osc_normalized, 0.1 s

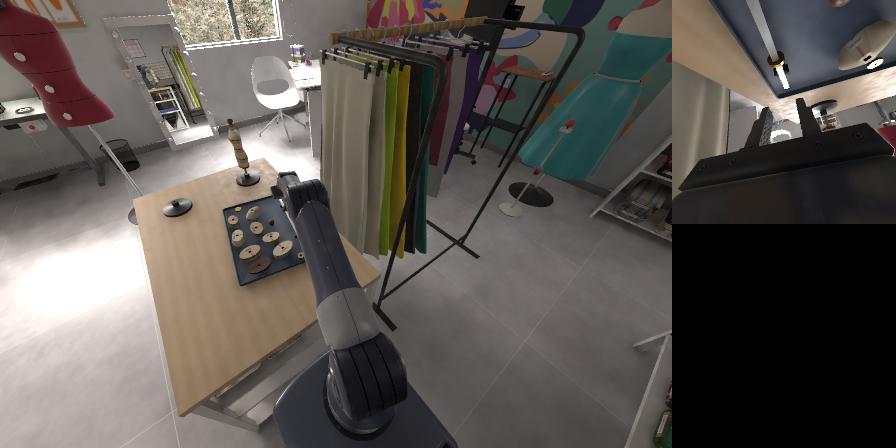R 837 -203 856, 65 -12 -75, 18 98 0, 36. Base. Head -36 45. Camera 8 105 1535, 57 -41 -71, -59 -81 0

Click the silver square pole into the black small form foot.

[-0.032, 0.015, -0.075, 0.000, 0.000, 0.000, 0.34, 0.000, 0.000, 0.000, 0.000, 0.000]
